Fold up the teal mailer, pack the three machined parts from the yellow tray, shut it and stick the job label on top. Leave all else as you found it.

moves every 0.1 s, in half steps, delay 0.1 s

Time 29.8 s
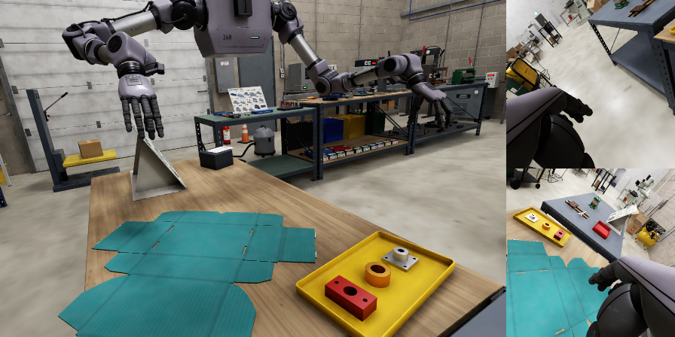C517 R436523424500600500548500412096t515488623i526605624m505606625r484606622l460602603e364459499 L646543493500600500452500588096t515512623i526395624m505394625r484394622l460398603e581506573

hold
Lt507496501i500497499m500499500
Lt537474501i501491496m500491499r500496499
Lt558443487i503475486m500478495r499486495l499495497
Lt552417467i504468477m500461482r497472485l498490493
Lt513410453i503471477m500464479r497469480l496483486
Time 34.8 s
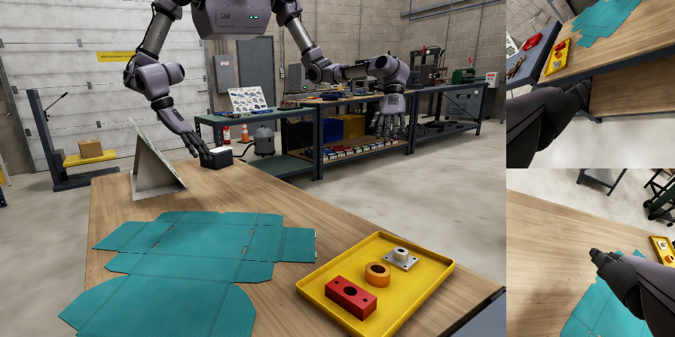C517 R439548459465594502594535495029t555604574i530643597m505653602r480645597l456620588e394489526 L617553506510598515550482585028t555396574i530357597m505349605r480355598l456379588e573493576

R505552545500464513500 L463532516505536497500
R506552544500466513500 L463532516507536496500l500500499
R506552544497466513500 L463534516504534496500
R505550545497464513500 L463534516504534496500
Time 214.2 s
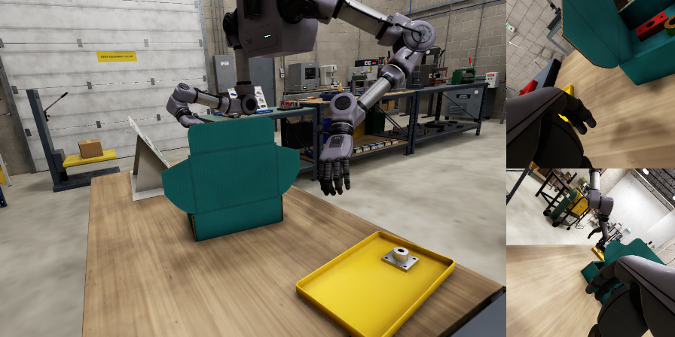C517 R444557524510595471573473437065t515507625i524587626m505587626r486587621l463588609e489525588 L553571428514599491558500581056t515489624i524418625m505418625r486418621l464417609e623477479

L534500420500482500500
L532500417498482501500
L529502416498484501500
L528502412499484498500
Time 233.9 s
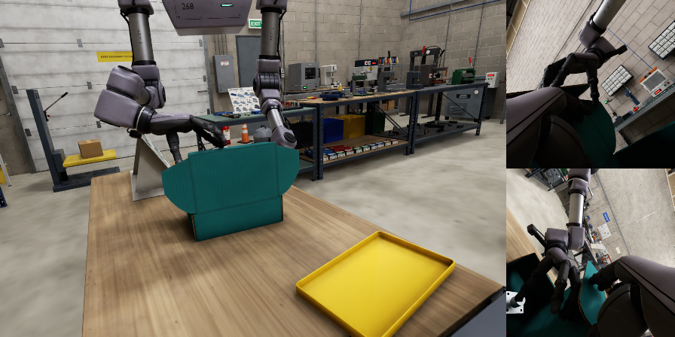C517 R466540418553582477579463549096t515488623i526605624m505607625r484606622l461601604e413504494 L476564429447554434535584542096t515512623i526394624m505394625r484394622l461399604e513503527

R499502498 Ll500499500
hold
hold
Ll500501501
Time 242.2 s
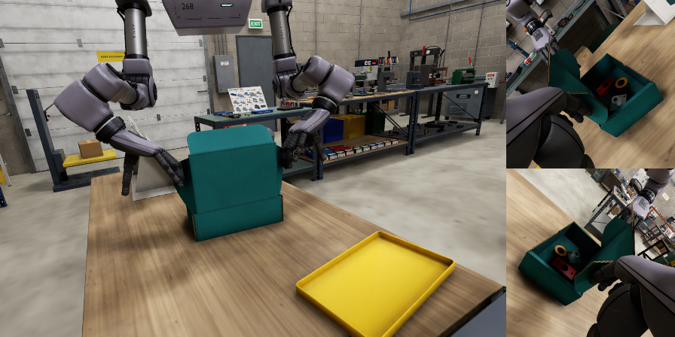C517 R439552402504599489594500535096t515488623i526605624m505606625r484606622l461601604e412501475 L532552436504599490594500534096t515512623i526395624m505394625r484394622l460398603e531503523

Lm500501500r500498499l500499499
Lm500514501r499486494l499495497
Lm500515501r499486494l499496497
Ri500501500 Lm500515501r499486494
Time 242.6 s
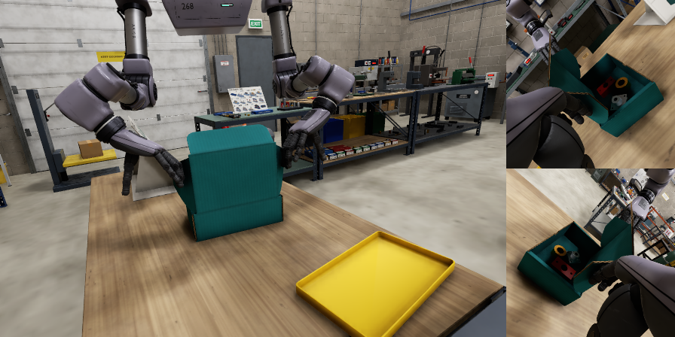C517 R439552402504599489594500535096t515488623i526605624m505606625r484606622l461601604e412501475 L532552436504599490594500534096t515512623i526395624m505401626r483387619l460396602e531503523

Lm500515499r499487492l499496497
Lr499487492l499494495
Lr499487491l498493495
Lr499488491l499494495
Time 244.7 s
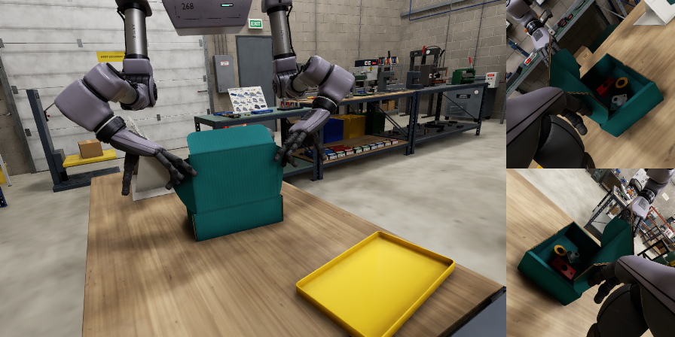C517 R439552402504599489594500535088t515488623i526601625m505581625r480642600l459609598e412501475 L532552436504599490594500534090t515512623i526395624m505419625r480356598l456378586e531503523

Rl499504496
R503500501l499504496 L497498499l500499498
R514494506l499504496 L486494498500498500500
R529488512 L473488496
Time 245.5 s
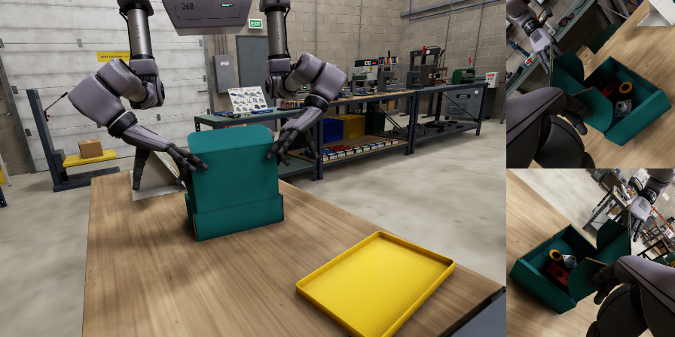C517 R445550405504599489594500534086t515488623i525601626m505578625r480644597l457615594e418501478 L526551435504599489594500535088t515512623i526398625m505421625r480356598l456378585e523504521

R495510534479498495500m500510501l499504496 L484510530480500492500m500493500
R495512530477498494500m500513501 L484512526475500490500m500490500
R496514527473500491500l499503496 L487512522474500488500
R496516527470500490500l499503496 L487514522474500488500
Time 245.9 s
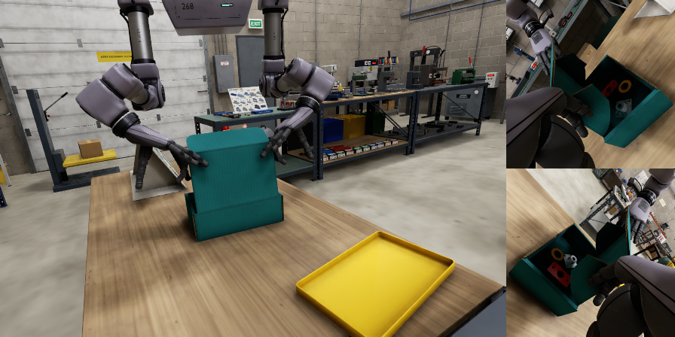C517 R444552410511596473594499535087t515488623i526602626m505578626r480644597l456619589e412504493 L524552440509596472594501535088t515512623i526396625m505423625r480356598l456377585e516502536

R496516527471500492500m500509498l499503496 L487516522474502488500m500490499
R496518524472500494500m500507497 L488518521473502487500
R496520524472500494500 L490520521473500487500
R496520522472500494500m500506498l499503496 L489522519474500488500m500490499
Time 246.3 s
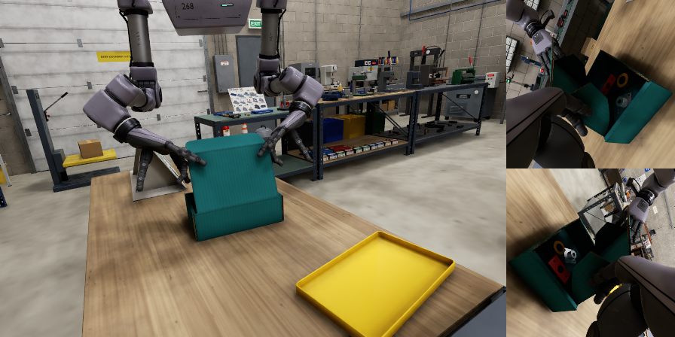C517 R442554413517589457594499534088t515488623i526602626m505580625r480644597l456620588e407503502 L523554443515588456594501535089t515512623i526395624m505421625r480356598l456377585e513499545

R496522520469498491500m500507500l499503496 L493522517471500488500
R495524516467500492500m500508501 L495524516470500486500m500491500
R490524516470502495500m500506502l499503496 L497522517473498487500m500494501
R487524518478500496500m500502502l499503496 L499522521479498488500m500499501
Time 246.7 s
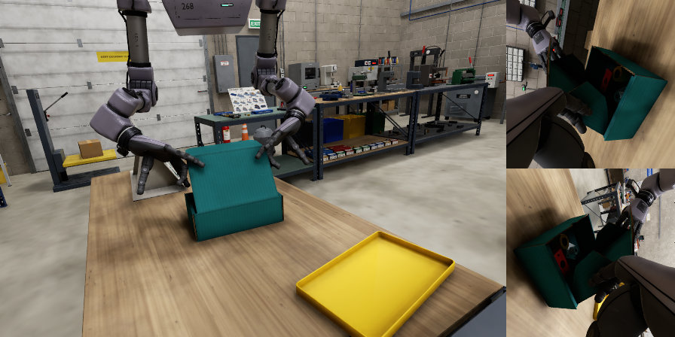C517 R441559417524574438594499535090t515488623i526602626m505584624r480645597l456621587e399501514 L522559447522574437594502534092t515512623i526394624m505415625r480356598l456377584e511494556

R478522527488500499500m500498502r500500501l499503496 L501520533m500505501r500499499
R469522536m500493502r500499502 L502520548501500497500m500508501
R466528535504500504500m500495500 L505528551509500500500
R469532527512500505500r500498502 L508534538512500501500r500501501
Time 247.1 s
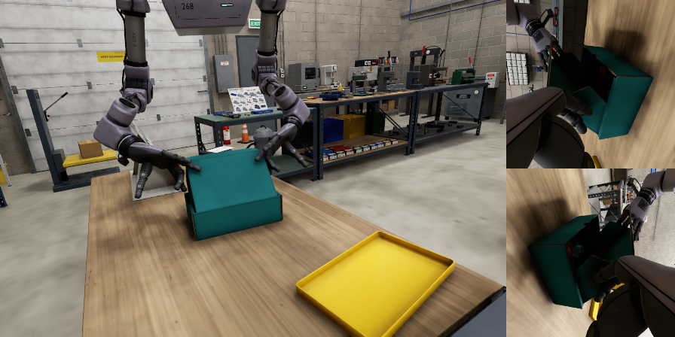C517 R436562422525569432594499535089t515488623i526602626m505583627r480645597l455624583e393499518 L522562453525570432594501535091t515512623i526395624m505418626r480355597l455377584e512492562

R479526517512500505500m500501498r500501498 L505528524510500502500
R491514509512500505500m500501499r500504495 L503514514511500504500r500503503
R504480489517498507500r500504494 L504480491519502506500r500504504
R514446466524498508500 L511446463527502509500r500504505
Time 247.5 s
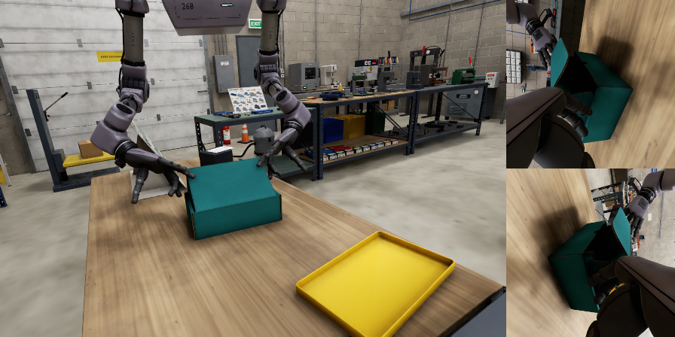C517 R432568426523576439594500534088t515488623i526602626m505580625r480645597l455624583e391499518 L523568460523575438594500535089t515512623i526394624m505422627r480355597l455377584e514491563

R519438453527500509500r500499501 L515440450527500509500
R516454456522502509500r500497503 L514454457521498507500r500500501
R510476475513500504500r500497504 L508474476513500504500r500498498
R503492492505500502500 Lr500497497
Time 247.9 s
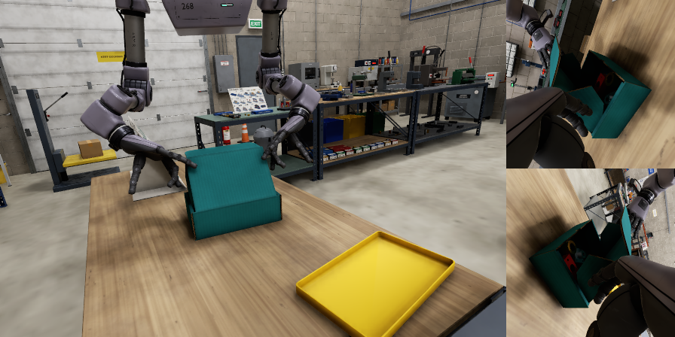C517 R435557418517587454594500535088t515488623i526602626m505580625r480646596l455624583e398502507 L526557451517587454594500535089t515512623i526394624m505422627r480358601l455377584e517496554

Lr500498497
R501500502
Lr500498497
Lr499496495l500499498
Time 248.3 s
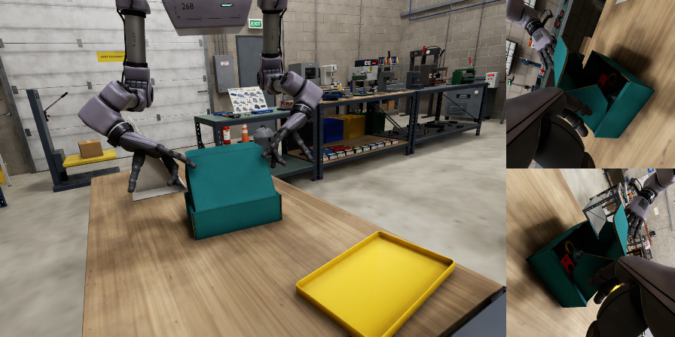C517 R435557418517588455594500535088t515488623i526602626m505580625r480645597l455624583e398502507 L526556451517588455594500535089t515512623i526394624m505422627r480357600l455377584e517496553

R500500500
R502500499 Lr500496495
hold
hold
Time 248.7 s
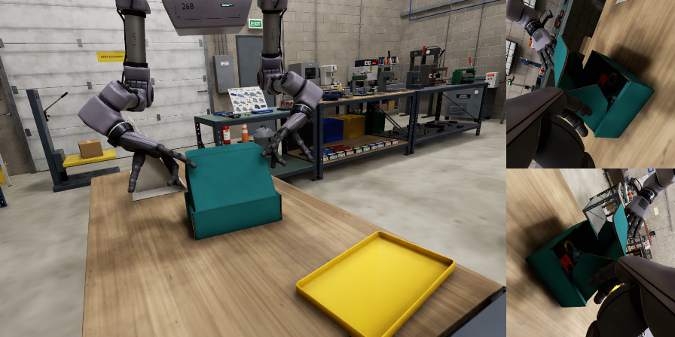C517 R435557417517588455594500535088t515488623i526602626m505580625r480645597l455624583e398502507 L526556451517588455594500535089t515512623i526394624m505422627r480353596l456378585e517496553

hold
R502496495511500499500t500503501i500501500m500522500r504459525l505480519 L518492504500512509500
R504492491521498496500t500499500i500504499m500523500r504462524l505478520 L538482508501524520500
R511490486524498495500t500496498i501507497m500522499r503471517l503488512 L545476509502528521500
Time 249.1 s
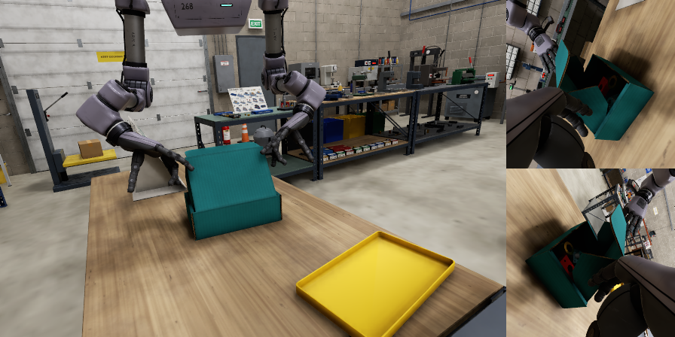C517 R435556417517590459594498535093t515489623i526602625m505591626r482626612l457615593e398502505 L527555452510588454596504529089t515512623i526394624m505422627r480353595l456378585e522496554

R505494488525498496500t500491495i501512494m500517495r500498500l500499500 L534478510504526521500
R502496490523498497500t500488494i501512493m500514494r499508495 L521480512503526519500
R507498487523498497500t500488494i502513492m500512493r499510493l499506495 L519480511504526516500
R509498487521498498500t500488494m500511492r499509493l498511491 L514482511504524512500
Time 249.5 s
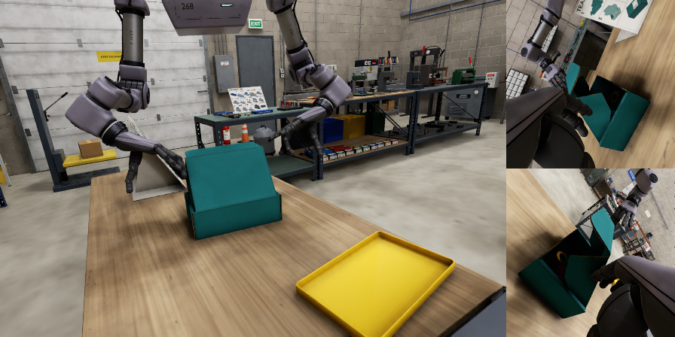C517 R437555415520595476593489535096t515479619i527613621m505613621r483615617l459606601e399503495 L533551454489589455598518510089t515512623i526394624m505422627r480353595l456378585e551491553

R506498486519498497500t500490493i501511491m500510492r499510492l497515487 L508482512503522510500
R509500487516498496500t500487490i501513489m500511491r499510492 L503486514503520510500
R511502486516498496500t500487490i502518484m500511491r499511490l498510489 L499488516502520508500
R511502486514498497500i502517484m500509493r499508493 L496488513503518505500
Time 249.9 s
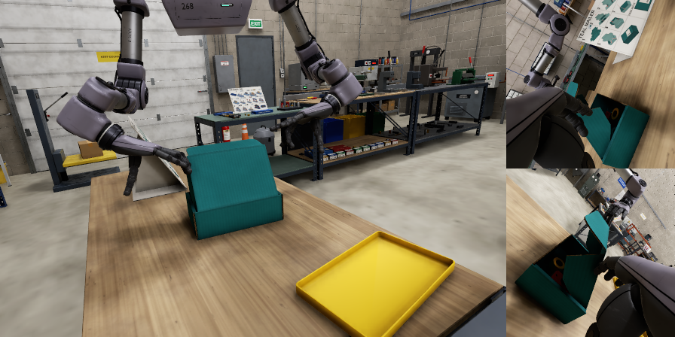C517 R439555412523597492592482535096t515466611i528626609m505628610r482628606l456620588e402502483 L534547458474588460596525493089t515512623i526394624m505422627r480353595l456378585e563487549

R511502486513498498500t500496496i502514487l499505493 L494488514502516504500
R511502486511498499500i501509491 L490490516502514504500
R510500484507498501500i500502498 L488494517501512502500
R507500483504498500500i499496505 L487496518501510502500
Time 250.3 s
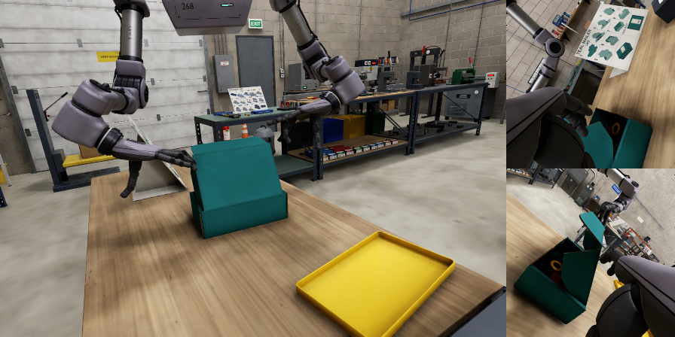C517 R442555409523597500591478535096t515462607i530639596m505633606r481633602l455623584e405501476 L532545461468588464595527483089t515512623i526394624m505422627r480353595l456377585e564487548

R510502484i499494508 L486498521501508502500
R513504487i499495506 L481498521497506499500
R521508487 L474498520492504497500
R529514492 L463498521487502496500
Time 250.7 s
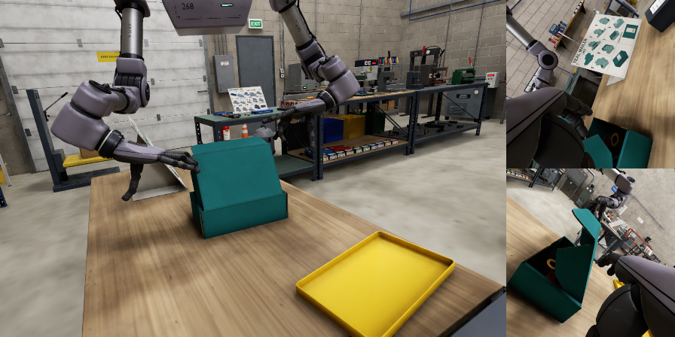C517 R444556407524597501591477535096t515462607i529633604m505633606r481633602l455623584e407500473 L528544465467587464594527478089t515512623i526394624m505422627r480353595l456377585e563487550

R538520495 L454498521479500495500
R544526498 L446498522473498491500
R548532498 L439498522470498490500
R550534497 L431498523468498489500
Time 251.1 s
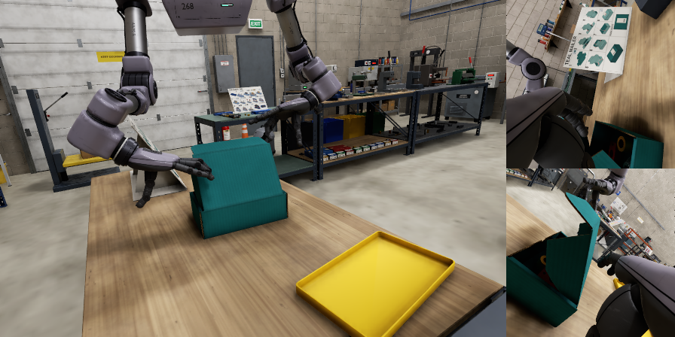C517 R454562406524597501591477535096t515462607i529633604m505633606r481633602l455623584e416499470 L516543470472581448595516474089t515512623i526394624m505422627r480353595l456377585e546488563

R551536495 L435498522468498489500
R553546494495500498500 L458498514479498493500
R555556490488500495500 L487500505492500497500
R561564487479500490500
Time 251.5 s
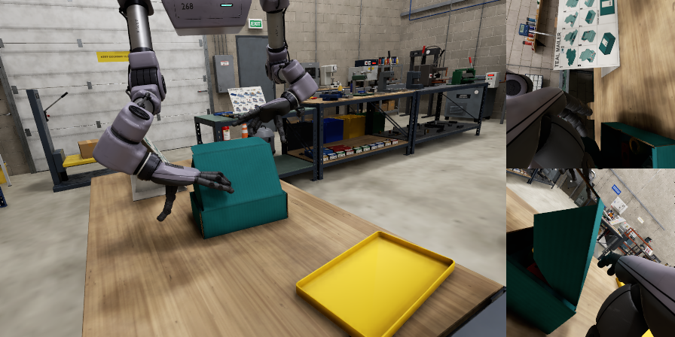C517 R466573404526597498590477536096t515462607i529633604m505633606r481633602l455623584e425496464 L507543472478573435596506473089t515512623i526394624m505422627r480353595l456377585e527487570

R556566487475500490500
R533544495483500493500
R512514496
R499502498
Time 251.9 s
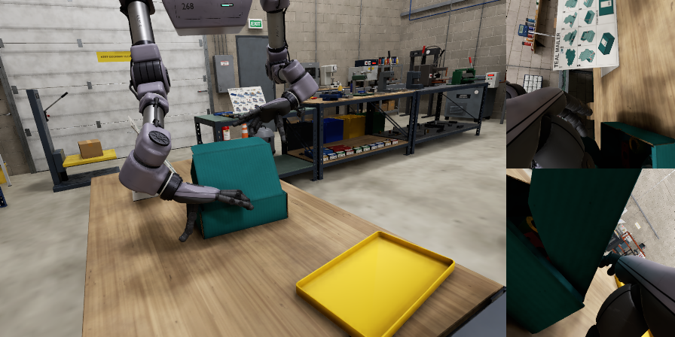C517 R474582402531594487589476539096t515462607i529633604m505633606r481633602l455623584e428492459 L507543472477573435596506473089t515512623i526394624m505422627r480353595l455377584e527487570

hold
hold
Lt517489503i501493497m500495501
Lt546463497i502480490m500482501
Lt560433480i503471482m500448493r500502502
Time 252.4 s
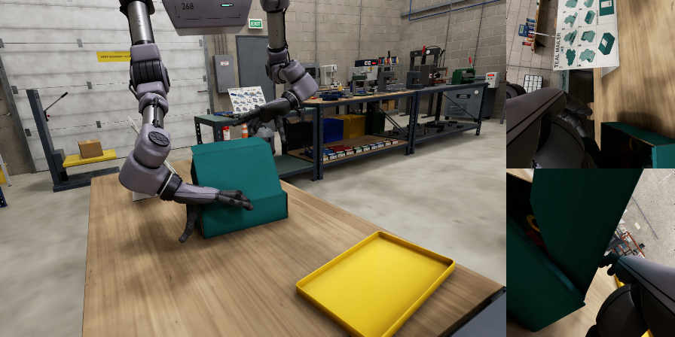C517 R474582402531594487589476539096t515462607i529633604m505633606r481633602l455623584e428493459 L507543472477573436596506473087t524508625i526392623m505419627r480353595l455377584e527487570

Lt541413460i504469476m500442485
Lt500417454m500452480l500501501
Lt480446468r500500499
Lt479475486m500489491r500500499
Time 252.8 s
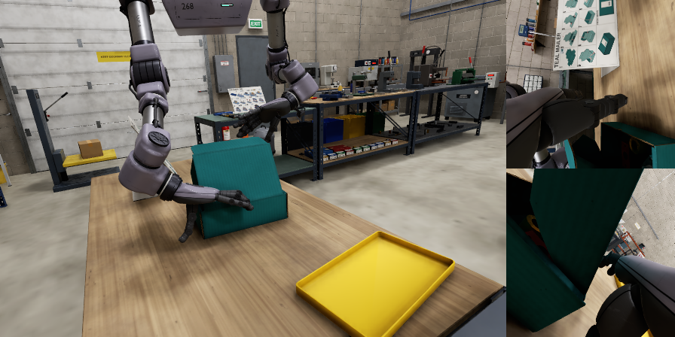C517 R474582402531594487589476539096t515462607i529633604m505633606r481633602l455623584e428493459 L507543472477573436596506473038t574412582i530361602m505357612r480357600l456378586e527487570

Lt489493497i500497496m500492492l500500499
R503502501 L498500492t494496499r500499499l500500499
R517506507498498501500 L487506457500496500500i500497496m500496496r500499499
R533508512498494501500 L476514420502494499500t498498499r500499498l500500499
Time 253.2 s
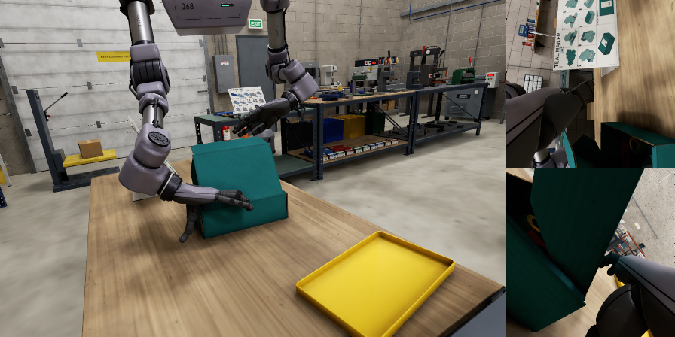C517 R474582403531594486589476539096t515462607i529633604m505633606r481633602l455623584e429492459 L507543471477573436596506473028t557397575i530360601m505348603r480359602l456381589e523489567

R530508512500494500500 L477522418503494501500r500499498l499497496
R520504508500496500500 L486524437
R511504512 L500530464500498500500t501501500r500496495
R501502511 L504536480
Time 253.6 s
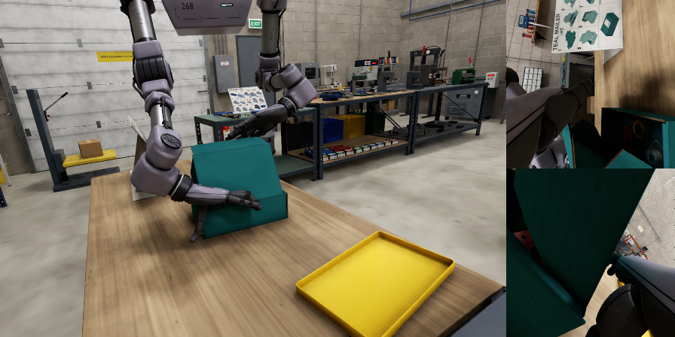C517 R480583405531594487588476542096t515462607i529633604m505633606r481633602l455623584e432491457 L503547456479573435597507477028t556396574i530360601m505346602r481361604l456381589e515496554

R496500506 L504534491497500499500t499500500
L502532495494500496500t499500500r500497496
R500500500 L501532497493498495500r500497496
L501530497491498496500r500497495
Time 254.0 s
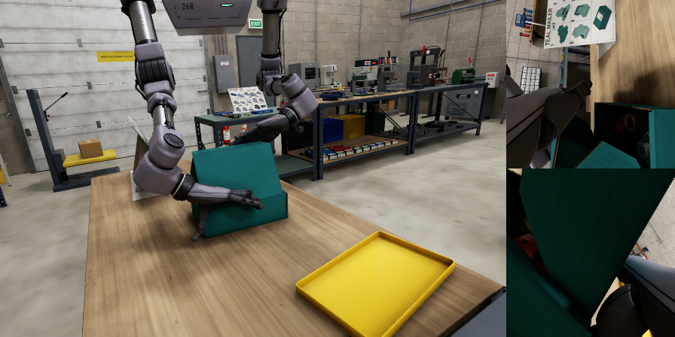C517 R480584406531594487588477542096t515462607i529632604m505633606r481633602l455623584e432492459 L504555453480572434597506476028t556396574i530360601m505347602r480358601l456380589e516497550

L502530499491500496500r500496495
L503532496494500496500
L502532495494500496500l500498497
L504534491491500496500r500497496
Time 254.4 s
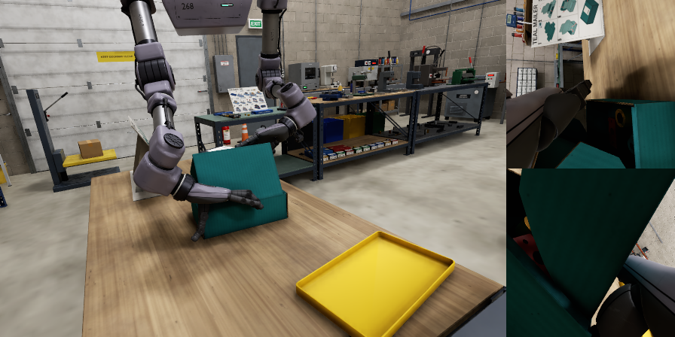C517 R480584406531594487588476542096t515462607i529633604m505633606r481633602l455623584e432492459 L504562452482568429597501477028t555396574i530360601m505347602r480356599l456379587e516498549

L506540486491500496500r500498497l500498497
L506542481492498497500l500499497
R496500497i500499501 L497542495501488506500l500499497
R492500497 L485538514510482515500r500497496l500500498
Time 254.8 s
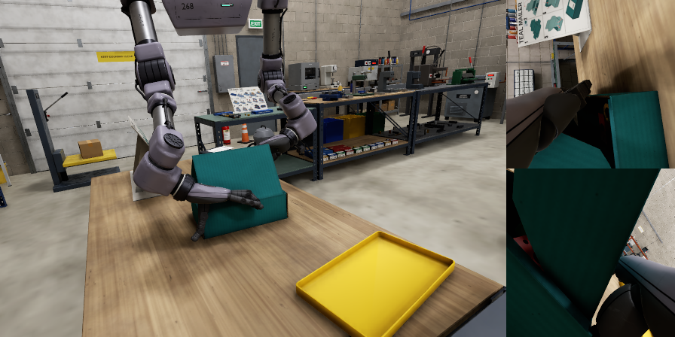C517 R480584406531594487588476542096t515462607i529633604m505633606r481633602l455623584e432492459 L505570449483563424597499478028t555396574i530360601m505347602r480357600l456378585e518499546

R489500496 L479534522513484516500l500500498
R491500496i500500499 L482530518512488514500l500501498
R491500496 L486526516514494511500l501502501
R491500496 L488522517514498506500l500501498
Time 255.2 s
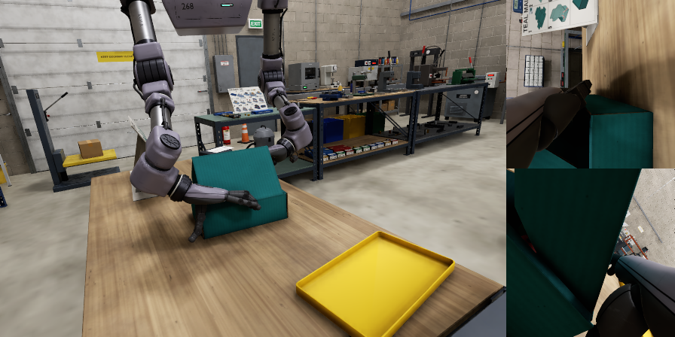C517 R478584406531594487588476542096t515462607i529632605m505633606r481633602l455623584e431492458 L502577453484567427599511488028t555396574i530360601m505347602r480357600l455376584e518499547

L494512510509498504500l500500497
Ll500501501
Ri500500501 Lr500497497l500500502
Lr500498497
